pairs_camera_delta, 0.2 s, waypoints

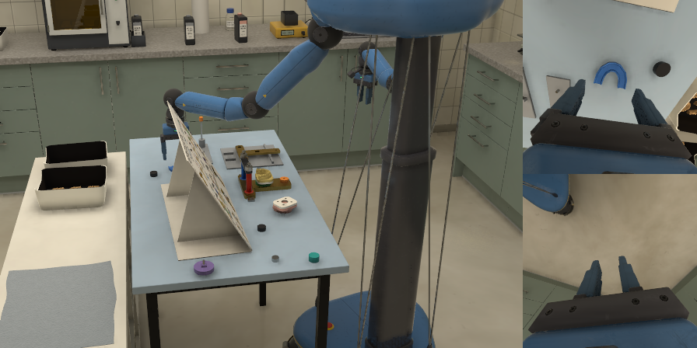R 451 -325 2959, 0 91 42, -71 -30 64, 33. L -316 -72 2535, 0 90 44, -98 9 -18, 85. Base. Camera 1065, 0 -91 -42

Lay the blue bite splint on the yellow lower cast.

R: position x=+0 y=+0 z=+0 | L: position x=-2 y=+4 z=-1 rotation rx=-0.7 ry=+1.4 rz=+0.7 | base forward=+0 left=+0 turn_left=+0.0
